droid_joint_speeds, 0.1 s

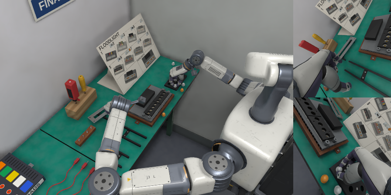R joints 28 41 -15 95 60 -76 -20, 582 -297 27, 0 0 -100, 80 60 0, 4, tips 15 32 124, 16 58 125, 6 44 69, -10 40 61, -21 39 55. L joints 86 52 -85 108 67 -61 36, 579 168 143, 0 0 -100, -91 42 0, 44, tips 15 -6 124, 15 -87 125, 6 -43 75, -10 -40 66, -21 -39 59. Torso joints 619. Base. Camera -15 653 1068, 45 -52 -72, -75 -66 0

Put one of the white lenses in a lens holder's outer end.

[0.06, 0.02, 0.00, 0.04, 0.02, -0.07, 0.05, 1.00, -0.003, -0.017, 0.007, -0.001, 0.011, -0.001, 0.000, 0.000, 0.000, 0.000, 0.004, -0.010, 0.000, 0.000, 0.000, 0.00, 0.01, 0.00, 0.01, 0.00, 0.00, 0.00, 0.54, 0.000, 0.000, 0.000, 0.000, 0.000, 0.000, 0.000, 0.000, 0.000, 0.000, 0.000, 0.000, 0.000, 0.000, 0.000, 0.000, 0.000, 0.000, 0.00]
